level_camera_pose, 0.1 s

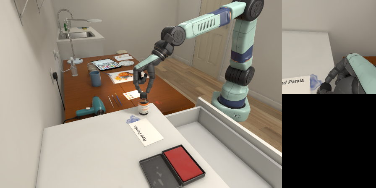R 8 297 566, 0 89 -46, -100 2 3, 6, tips 15 32 125, 16 61 125, 6 43 74, -10 40 66, -22 39 59. Camera 1357, 0 49 87, 100 1 0
R502574391500589454400502503006t500500500i500500500m500500500r500500500l500500500

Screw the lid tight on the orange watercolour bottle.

R502574391517590460407501462006i500500501m500500501
